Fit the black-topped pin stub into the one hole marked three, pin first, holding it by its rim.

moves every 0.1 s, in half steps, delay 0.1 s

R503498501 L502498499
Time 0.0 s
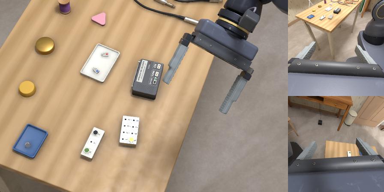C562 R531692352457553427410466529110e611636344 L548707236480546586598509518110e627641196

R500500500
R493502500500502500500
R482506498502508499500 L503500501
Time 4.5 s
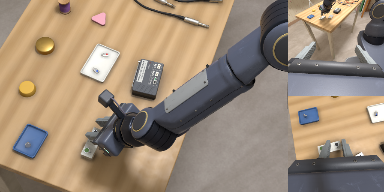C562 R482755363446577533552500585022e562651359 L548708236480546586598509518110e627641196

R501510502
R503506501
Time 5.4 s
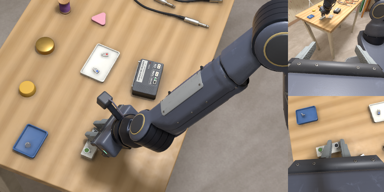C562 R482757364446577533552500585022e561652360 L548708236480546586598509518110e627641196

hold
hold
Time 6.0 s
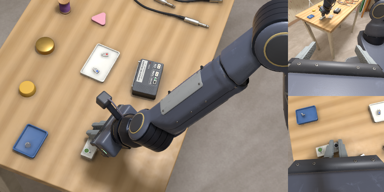C562 R482757364447578533552500585012e561652360 L548708236480546586598509518110e627641196

R510468500
R522464500
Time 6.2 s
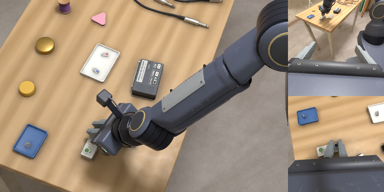C562 R482754364446578533552500585012e563649358 L548708236480546586598509518110e627641196

R548470503500502500500
R575484506
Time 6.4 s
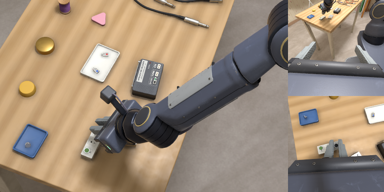C562 R485751364446578533552500585012e566648358 L548708236480546586598509518110e627641196

R581500508500504500500
R574510505
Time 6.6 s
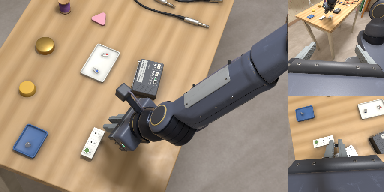C562 R496750365447578534554500584012e574643355 L549707236480546586598509518110e627641196

R553514502500502500500
R537512504
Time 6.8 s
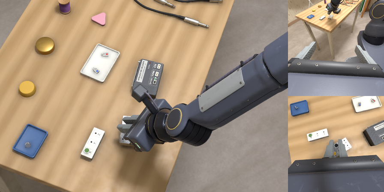C562 R501752365447578534554500584012e575642355 L548708236480546586598509518110e627641196

R518506502
hold
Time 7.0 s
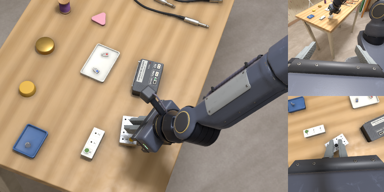C562 R504753365447578534555500584012e576642354 L548708236480546586598509518110e627641196

hold
hold
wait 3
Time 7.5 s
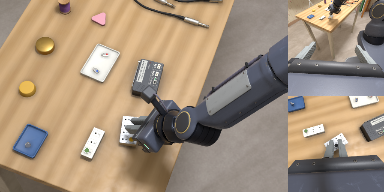C562 R504753365447578535555500584012e576642354 L548708236480546586598509518110e627641196

hold
R503500501
R504498499
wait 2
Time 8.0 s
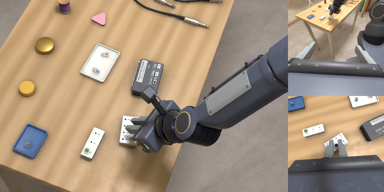C562 R504753365447578535555500584012e576642354 L548708236480546586598509518110e627641196

hold
R499498503
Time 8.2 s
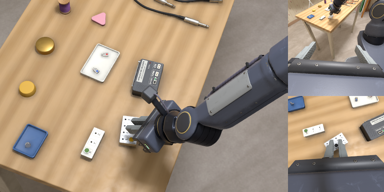C562 R504753365447578534555500584012e577642354 L548708236480546586598509518110e627641196

R496500505
R495500506
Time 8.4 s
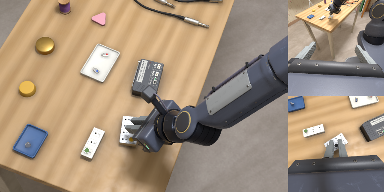C562 R504753366447578534554500584012e576642354 L548708236480546586598509518110e627641196

R492500506
R492498506
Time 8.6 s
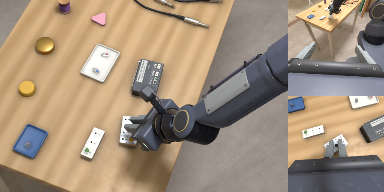C562 R503753366447578535555500584012e576642355 L548708236480546586598509518110e627641196

R493498505
R495500506
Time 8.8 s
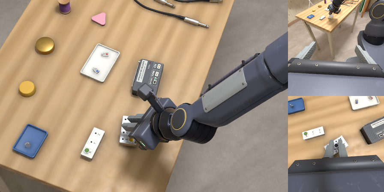C562 R502753367447578535555500584012e575642355 L548708236480546586598509518110e627641196

R492500506
R492500506
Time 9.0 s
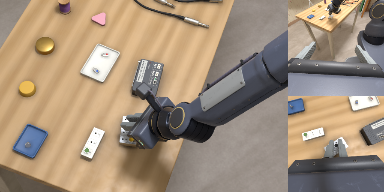C562 R501753368447578535555500584012e574643355 L548708236480546586598509518110e627641196

R493500505
R495500506
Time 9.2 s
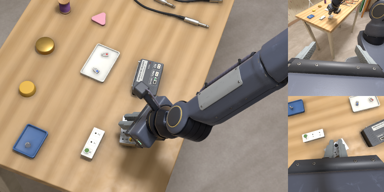C562 R500754368447578535555500584012e574643356 L548708236480546586598509518110e627641196

R496504505
R497506502
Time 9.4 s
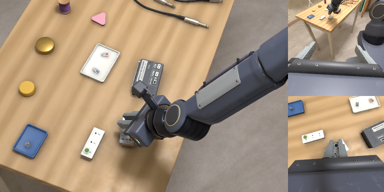C562 R499754369447578534555500584012e573644356 L548708236480546586598509518110e627641196

R498504501
R502502499
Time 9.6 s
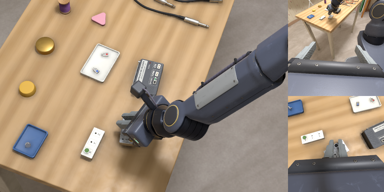C562 R498755369447578534554500584012e572644357 L548708236480546586598509518110e627641196

R503502501
R503504501
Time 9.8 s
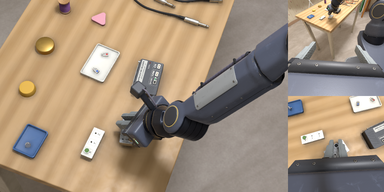C562 R499755369447578534555500584012e572644357 L548708236480546586598509518110e627641196

R503504501
R502506499
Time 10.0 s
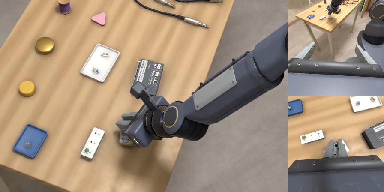C562 R499756369447578534554500584012e572645357 L548708236480546586598509518110e627641196

R502506499
R502504499
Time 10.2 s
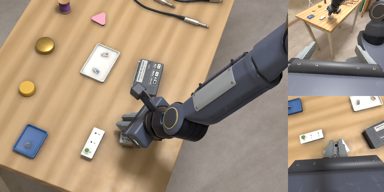C562 R499757369447578534555500584012e571645358 L548708236480546586598509518110e627641196

R503504501
hold
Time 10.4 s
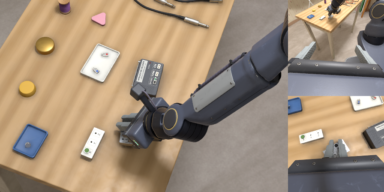C562 R499757369447578535555500584012e571646358 L548708236480546586598509518110e627641196

R503502501
hold
